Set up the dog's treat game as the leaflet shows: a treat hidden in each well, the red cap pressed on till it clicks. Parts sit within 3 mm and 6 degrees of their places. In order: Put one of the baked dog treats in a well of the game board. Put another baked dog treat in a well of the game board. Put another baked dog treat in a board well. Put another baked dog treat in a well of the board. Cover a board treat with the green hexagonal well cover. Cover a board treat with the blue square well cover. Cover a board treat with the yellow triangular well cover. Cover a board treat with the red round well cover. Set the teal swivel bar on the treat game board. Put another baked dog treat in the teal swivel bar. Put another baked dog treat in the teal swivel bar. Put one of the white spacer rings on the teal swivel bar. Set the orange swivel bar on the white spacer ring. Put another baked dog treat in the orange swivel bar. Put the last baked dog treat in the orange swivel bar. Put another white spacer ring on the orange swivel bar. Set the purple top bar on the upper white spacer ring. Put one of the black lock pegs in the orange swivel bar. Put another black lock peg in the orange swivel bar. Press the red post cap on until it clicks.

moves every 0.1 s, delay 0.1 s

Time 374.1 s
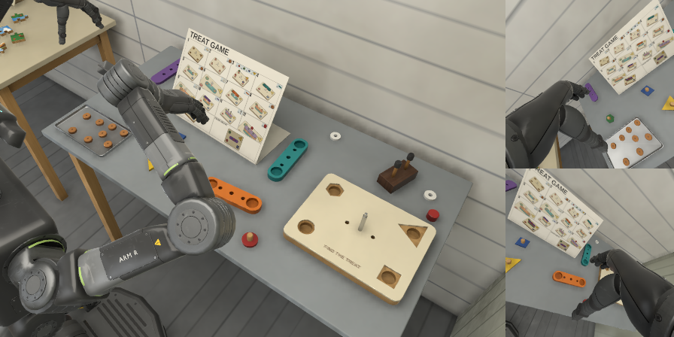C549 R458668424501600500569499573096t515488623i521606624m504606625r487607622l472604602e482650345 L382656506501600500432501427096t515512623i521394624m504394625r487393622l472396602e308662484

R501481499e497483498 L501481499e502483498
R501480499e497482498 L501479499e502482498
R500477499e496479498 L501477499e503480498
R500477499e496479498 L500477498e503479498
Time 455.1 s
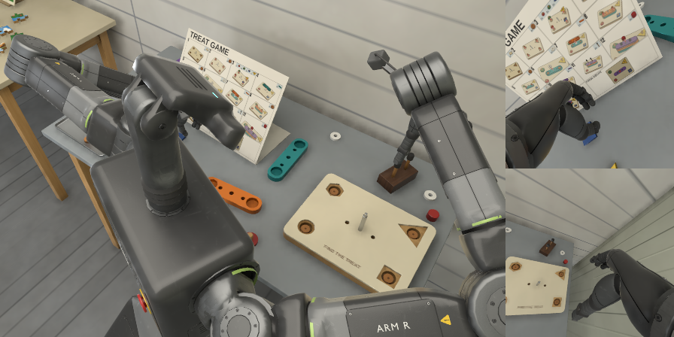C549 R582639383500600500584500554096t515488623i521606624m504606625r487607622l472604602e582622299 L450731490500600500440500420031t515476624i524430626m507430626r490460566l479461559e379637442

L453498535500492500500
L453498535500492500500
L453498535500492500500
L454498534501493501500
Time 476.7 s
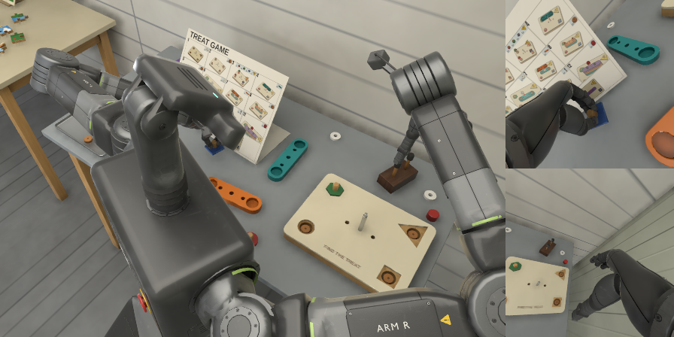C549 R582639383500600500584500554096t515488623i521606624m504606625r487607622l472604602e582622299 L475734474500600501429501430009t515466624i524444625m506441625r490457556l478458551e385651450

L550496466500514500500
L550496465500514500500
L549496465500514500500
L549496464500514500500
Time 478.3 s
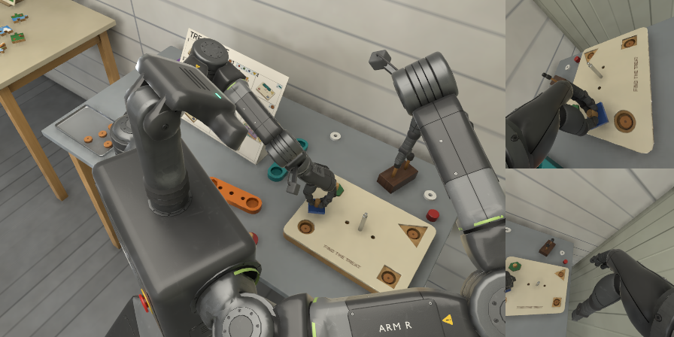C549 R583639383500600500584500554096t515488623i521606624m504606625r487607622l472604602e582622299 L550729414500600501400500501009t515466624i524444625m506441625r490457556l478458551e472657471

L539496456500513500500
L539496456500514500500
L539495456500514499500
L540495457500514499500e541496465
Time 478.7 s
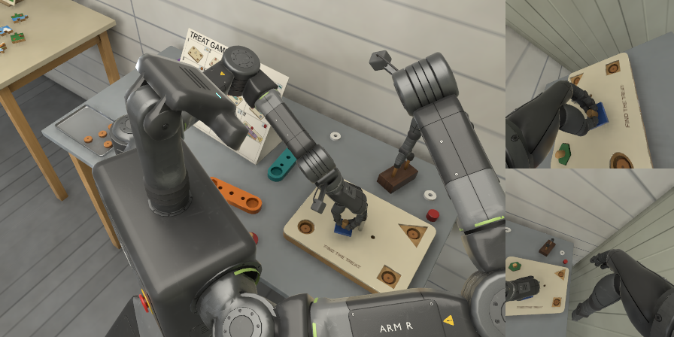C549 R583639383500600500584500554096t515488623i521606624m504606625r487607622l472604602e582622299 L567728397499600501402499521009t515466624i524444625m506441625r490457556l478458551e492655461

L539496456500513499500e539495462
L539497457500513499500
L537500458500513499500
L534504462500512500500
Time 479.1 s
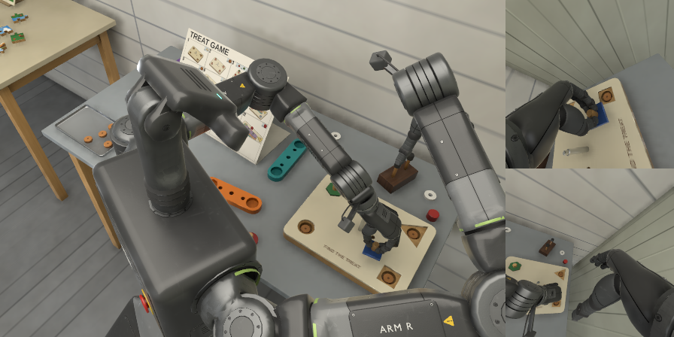C549 R583639383500600500584500554096t515488623i521606624m504606625r487607622l472604602e582622299 L583727380500600501408499538009t515466624i524444625m506441625r490457556l478458551e508654446

L524510473500509500500
L514513485499505499500
L504510495
hold
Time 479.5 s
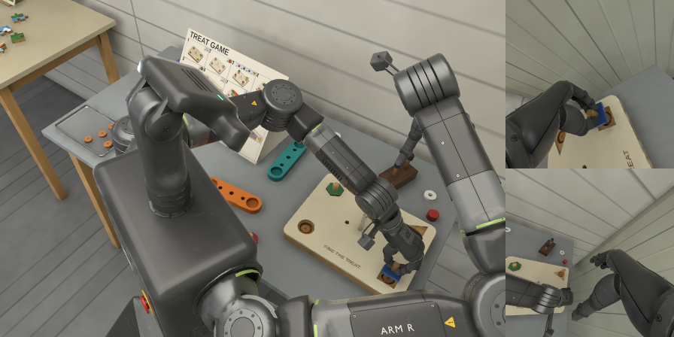C549 R583639382500600500584500554096t515488623i521606624m504606625r487607622l472604602e581622299 L593732369500600501412499548009t515466624i524444625m506441625r490457556l478458551e517658433

hold
hold
L499500500
L499505500500501500500
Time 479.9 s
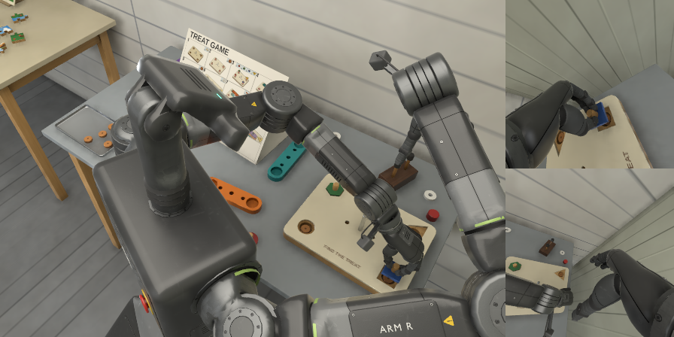C549 R583639383500600500584500554096t515488623i521606624m504606625r487607622l472604602e581622299 L593732369500600501412500548009t515466624i524444625m506441625r490457556l478458551e517659433

L497513500500502500500
L496517501500502500500
L497514501
L498509500
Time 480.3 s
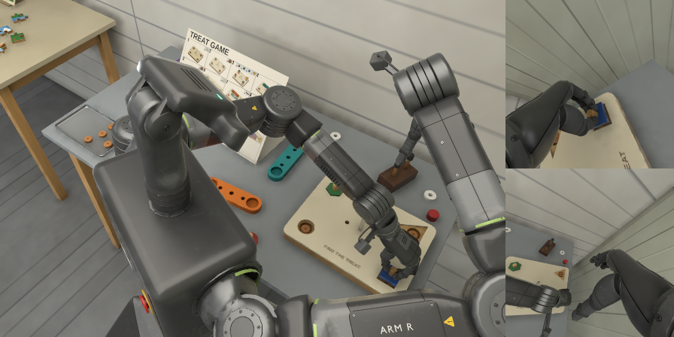C549 R583639383500600500584500554096t515488623i521606624m504606625r487607622l472604602e582622299 L592737370500600501413500550009t515466624i524444625m506441625r490457556l478458551e517663432

L499507500e498512499
L499506500e498512499
Le498508500
hold
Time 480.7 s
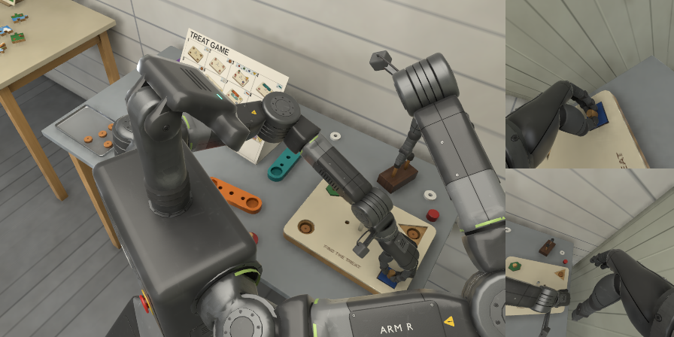C549 R583639383500600500584500554096t515488623i521606624m504606625r487607622l472604602e581622299 L592740369500600501414500550009t516466624i524444625m506441625r490457556l478458551e516667432

hold
Lt501493499i499503500m500503499
Lt500498500i500501500m500501500
Lt500501500i500499500m500499500
Li500499499m500499500
Lt500502500i500498500m500498500
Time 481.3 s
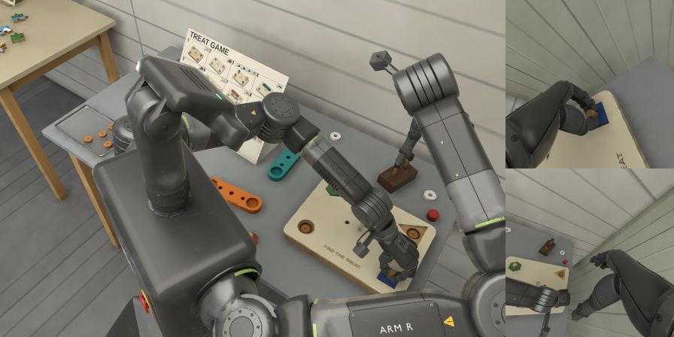C549 R583639383500600500584500554096t515488623i521606624m504606625r487607622l472604602e582622299 L592740369500600501414500550010t516467625i525443626m506441625r490457556l478458551e516667432

Lt500502500i500497500m500497500
Lt500506500i500492500m500494500r500501501l500501501
Li500491500m500494500r500501502
Lt500503500i499493500r500502506l500501504
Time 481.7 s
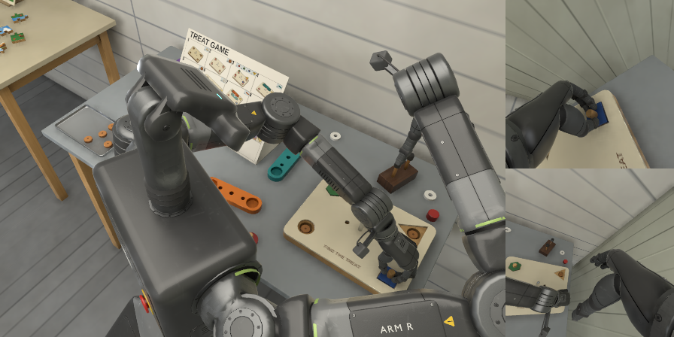C549 R583639383500600500584500554096t515488623i521606624m504606625r487607622l472604602e582622299 L592741369500600501413500550017t515470624i525439625m506437625r490457556l478459551e516667432

Lr500501504l500501504
Lr500501503l501501506
Lr500502503
Lr500502503l501501504
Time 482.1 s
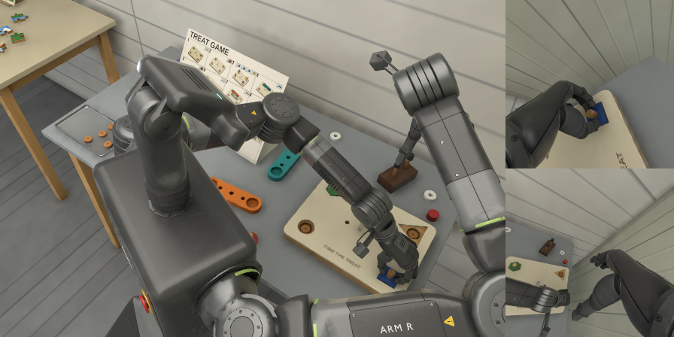C549 R583639383500600500584500554096t515488623i521606624m504606625r487607622l472604602e582622299 L592740369500600501413500550026t515473624i524433625m507433625r490459561l478460555e516667432

Lr500501503l500500502
hold
Lr500499501
Lr500499501
L498499500r500499501
L497499501r500500501
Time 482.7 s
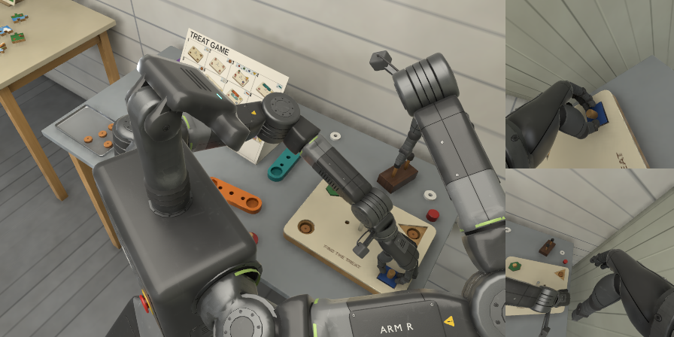C549 R583639383500600500584500554096t515488623i521606624m504606625r487607622l472604602e582622299 L592740369500600501413500550026t515473624i524433625m507433625r490460565l478461559e516667432

hold
hold
hold
L498486500t500502500i500498500m500498500
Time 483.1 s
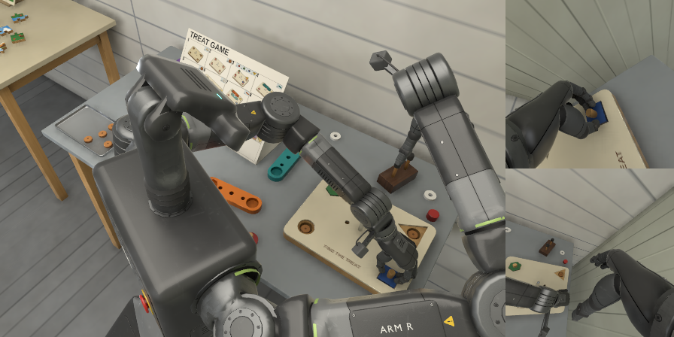C549 R583639383500600500584500554096t515488623i521606624m504606625r487607622l472604602e582622299 L592741370500600501413500550026t515473624i524433625m507433625r490460566l479461559e516667432

L496475503t500503500m500497500
L486470515500499499500i500498500
L474475528500497500500e482481534
L464483538500496500500e473483542
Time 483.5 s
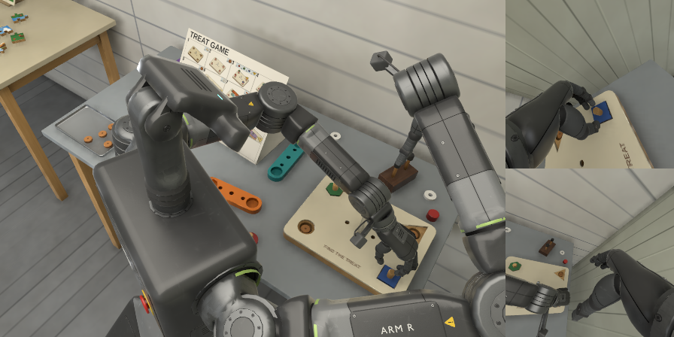C549 R583639382500600500584500554096t515488623i521606624m504606625r487607622l472604602e582622299 L589732373501600501413500549031t515476624i524430625m507430625r490460566l479461559e514663436

L460491542500496500500e468489542
L459497543500496501500e463494541
L459500543500496501500e460498538
L460500543500496501500e457497536
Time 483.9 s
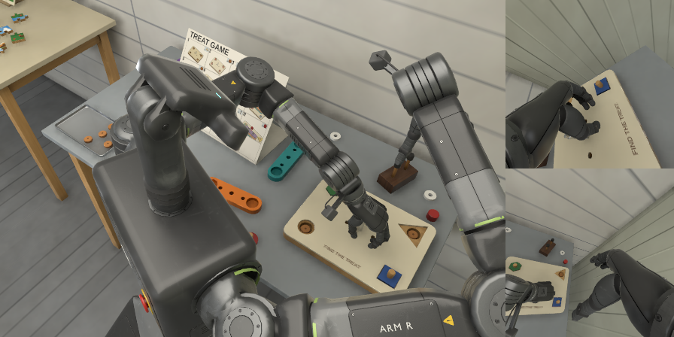C549 R583639383500600500584500554096t515488623i521606624m504606625r487607622l472604602e582622299 L573729390501600501410500544031t515476624i524430625m507430625r490460566l479461559e501658453

L459501544500495501500e453498534
L459500544500495500500e452494530
L459500542500496500500e449494527
L459500541500496501500e448494523
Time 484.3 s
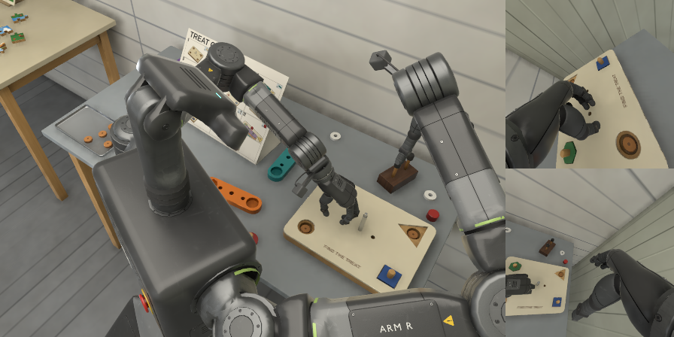C549 R583639383500600500584500554096t515488623i521606624m504606625r487607622l472604602e582622299 L557729407501600501408501538031t515476624i524430625m507430625r490460566l479461559e482657467

L457500541500495501500e445495519
L456500539500495501500
L455500537500496500500
L455499535500496500500
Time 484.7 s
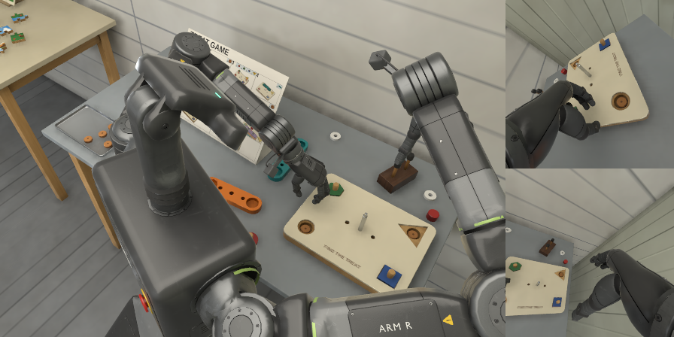C549 R583639383500600500584500554096t515488623i521606624m504606625r487607622l472604602e582622299 L540729423501600501405500532031t515476624i524430625m507430625r490460566l479461559e460655475

L453500534500495501500
L452500533500495501500
L451500532500495501500
L450500529500496500500
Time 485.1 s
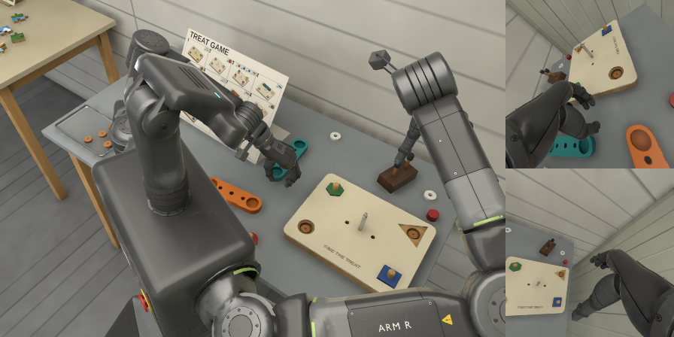C549 R583639383500600500584500554096t515488623i521606624m504606625r487607622l472604602e582622299 L520730437501600501403500526031t515476624i524430625m507430625r490460566l479461559e434654475

L449500527500496500500
L447500526500496501500
L447500524500495501500
L447500522500495501500e440502461
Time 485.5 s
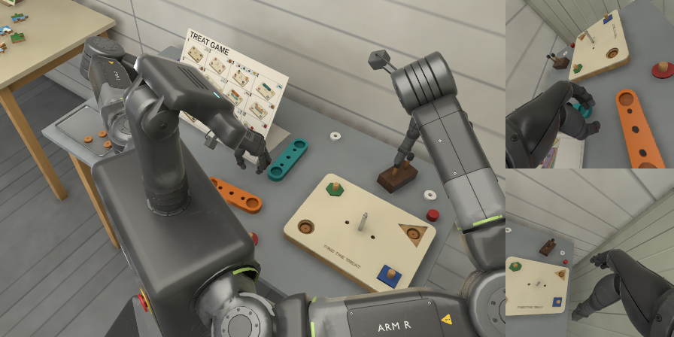C549 R583639383500600500584500554096t515488623i521606624m504606625r487607622l472604602e582622299 L499730448501600500402500520031t515476624i524430625m507430625r490460566l479461559e407654467

L447500520500496500500e445504457
L446500519500496500500e448504454
L445500518500496501500e456500451
L444500517500496501500e462499451
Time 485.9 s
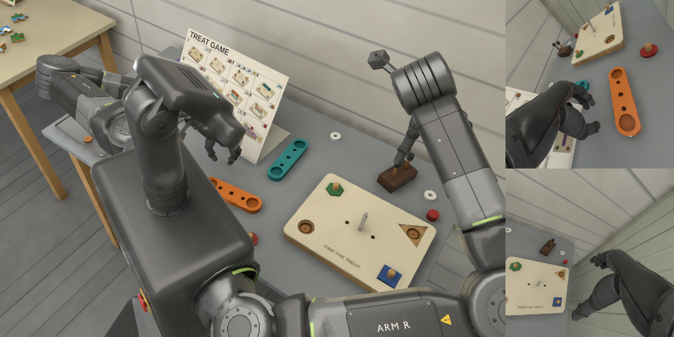C549 R582638383500600500584500554096t515488623i521606624m504606625r487607622l472604602e582622299 L477730456501600500401501513031t515476624i524430625m507430625r490460566l479461559e385655450

L445500516500496501500e468501452
L445500517500496501500
L446500517500496501500
L445500517500496501500
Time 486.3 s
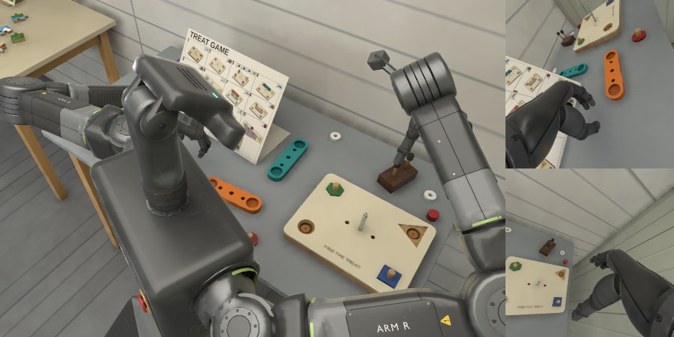C549 R582639383500600500584500554096t515488623i521606624m504606625r487607622l472604602e582622299 L455730463501600500400501507031t515476624i524430625m507430625r490460566l479461559e371655430

L445500517500496501500
L448500516500496500500e491507470
L452500515500496500500e493508474
L462500512500497501500
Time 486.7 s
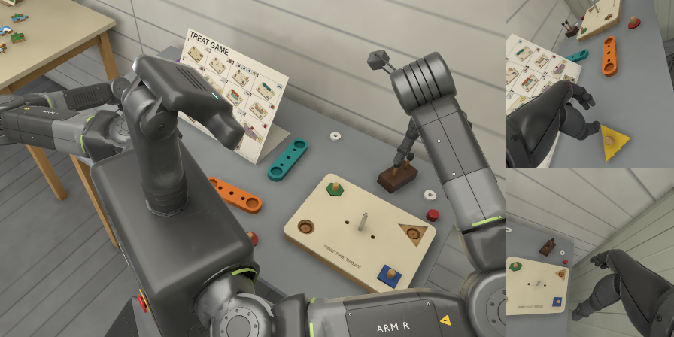C549 R582639383500600500584500554096t515488623i521606624m504606625r487607622l472604602e582622299 L432731469501600500400501501031t515476624i524430625m507430625r490460566l479461559e366657415

L473499508500498501500
L487499504
hold
L501499500
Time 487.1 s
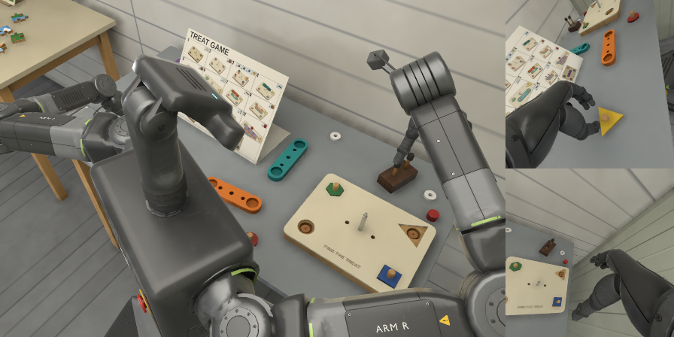C549 R582638383500600500584500554096t515488623i521606624m504606625r487607622l472604602e582622299 L422731472501600500400501499031t515476624i524430625m507430625r490460566l479461559e365658410

hold
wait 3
L503500500
L504500500
hold
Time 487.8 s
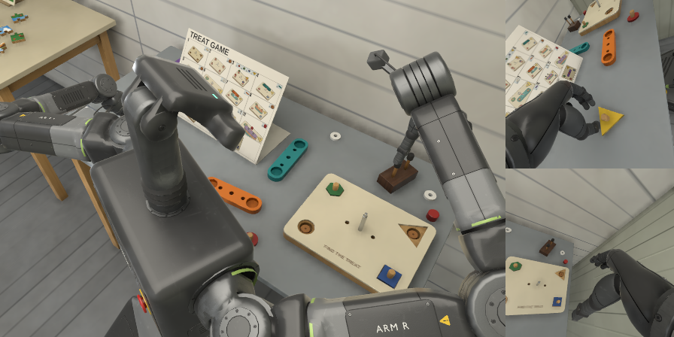C549 R582638383500600500584500554096t515488623i521606624m504606625r487607622l472604602e582622299 L423731472500600500400500499031t515476624i524430625m507430625r490460566l479461559e365658410

hold
hold
L501511499
L501524499
L501531499
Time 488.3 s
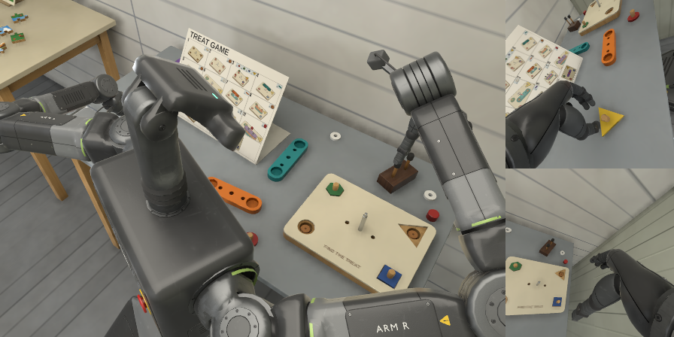C549 R582638383500600500584500554096t515488623i521606624m504606625r487607622l472604602e582622299 L423732472500600500400500499031t515476624i524430625m507430625r490460566l479461559e365659411

L502529500
L501523500
L501516499
L501507500
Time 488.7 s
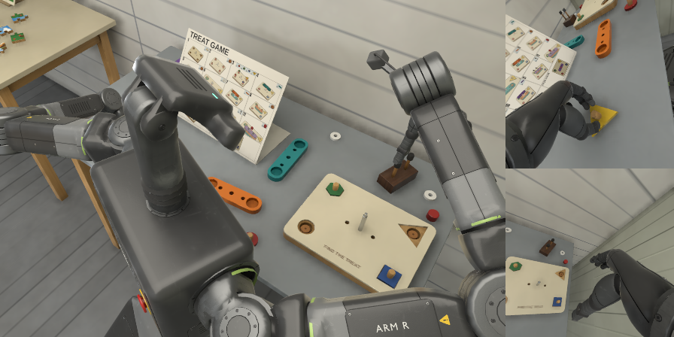C549 R582638383500600500584500554096t515488623i521606624m504606625r487607622l472604602e582622299 L423744472500600500400500499031t515476624i524430625m507430625r490460566l479461559e366664413

hold
hold
Lt500496500i500503500m500503500
L501499499t500494500i500505500m500505500
Li500505500
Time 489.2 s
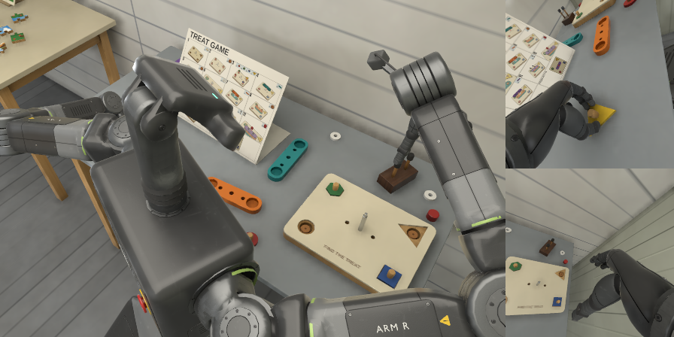C549 R582638383500600500584500554096t515488623i521606624m504606625r487607622l472604602e582622299 L423746472500600500400500499030t515476624i524431625m507430625r490460566l479461559e366665414

Lt500495500i500505500m500505500
Lt500496500i500505500m500505500
Lt500496500i500505500m500505500
Lt500496500i500506500m500505500
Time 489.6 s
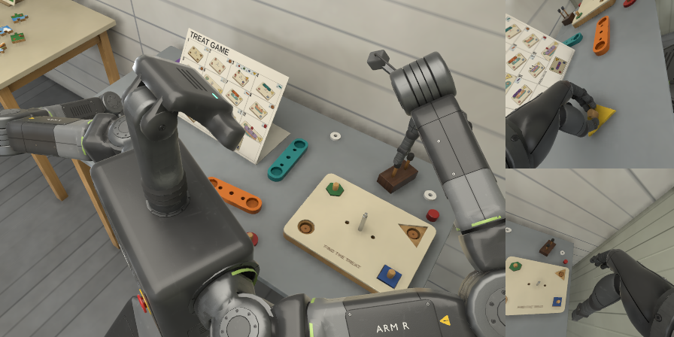C549 R582638383500600500584500554096t515488623i521606624m504606625r487607622l472604602e582622299 L423746471500600500400500499017t515469624i524437626m507437625r490460566l479461559e366665414

Lt500496500i500506500m500505500
Lt499500500i500501500m500503500
Lt500495498i499502499m500501499
Lt501490497i499503498m499503498r500499498l500500498
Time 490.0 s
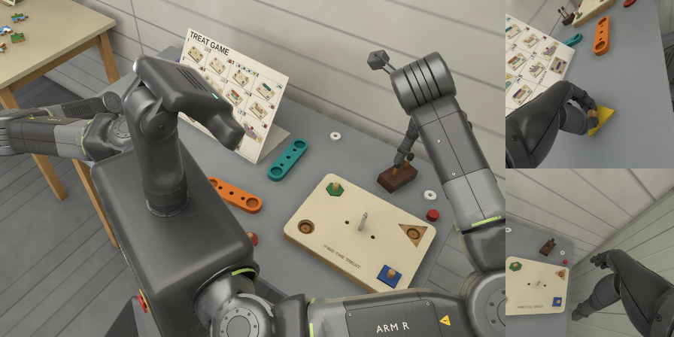C549 R582638383500600500584500554096t515488623i521606624m504606625r487607622l472604602e582622299 L423746471500600500400500499011t515468625i524442626m507441626r490460566l479461559e366665414

Li499504498r500500497l501500497
Li499505498m500504498
Lr500500497l501499497
Lr500500497
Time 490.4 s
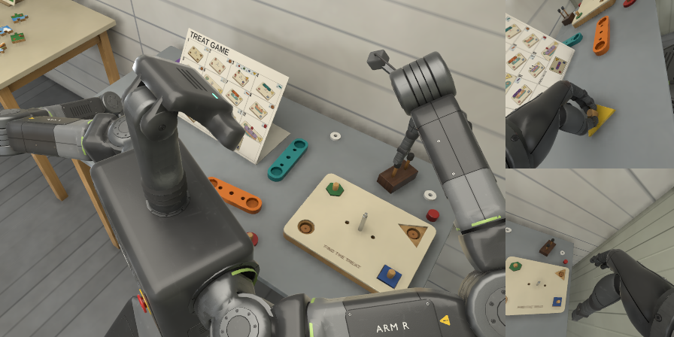C549 R582638383500600500584500554096t515488623i521606624m504606625r487607622l472604602e582622299 L423746471500600500400500499010t515466624i524441625m506441625r491460563l479461557e366665414

Ll500500498
Lr500500497l500500498
hold
L501494500r500499497l500499498
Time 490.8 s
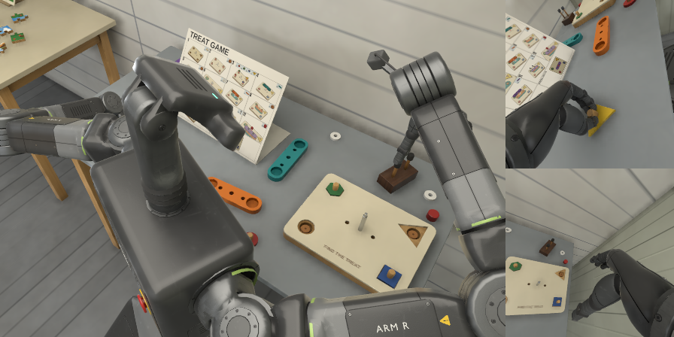C549 R582638383500600500584500554096t515488623i521606624m504606625r487607622l472604602e582622299 L423746471500600500400500499010t515466624i524441625m507441625r491460559l479460554e366665414

L502486500
L505474499
L510463499r499499499l500499499
L522459497
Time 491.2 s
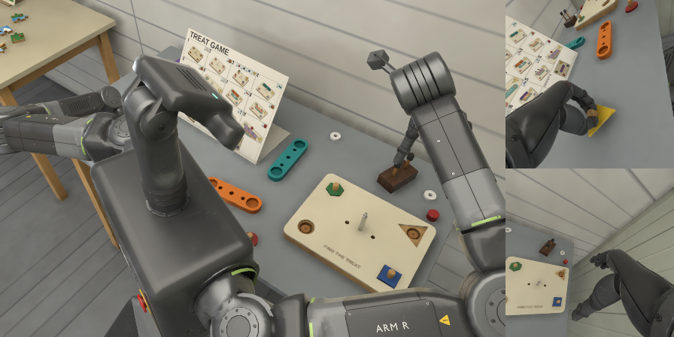C549 R582638383500600500584500554096t515488623i521606624m504606625r487607622l472604602e582622299 L424739471500600500400500499010t515466624i524441625m507441625r491459557l479459552e366662413

L537463495500499501500
L551474494r500499499l500500499e505488521
L558485493500499500500
L561493493500499499500
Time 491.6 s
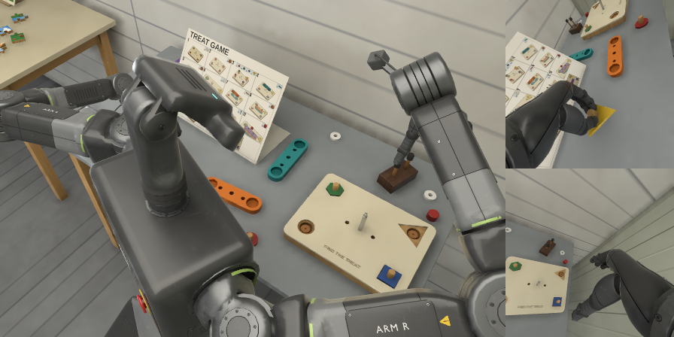C549 R582638383500600500584500554096t515488623i521606624m504606625r487607622l472604602e582622299 L439727470499600500400499498010t515466624i524441625m507441625r490458556l478458551e366655417

L560498492
L560499492500498500500
L562498492e529498549
L561498492
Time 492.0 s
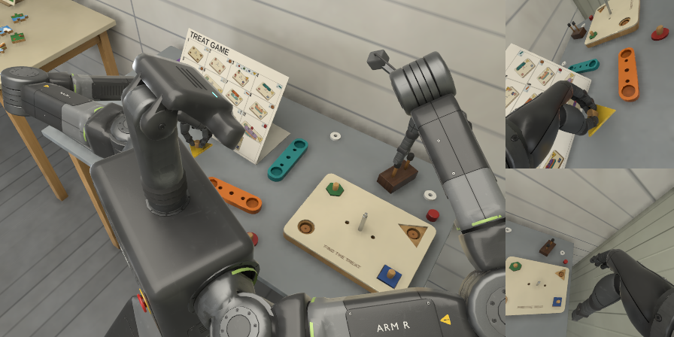C549 R582639383500600500584500554096t515488623i521606624m504606625r487607622l472604602e582622299 L463726467499600500400499496010t515466624i524441625m507441625r490458556l478458551e373652434

L561499492500499499500
L560499492500498499500
L560499491
L560499490500498500500
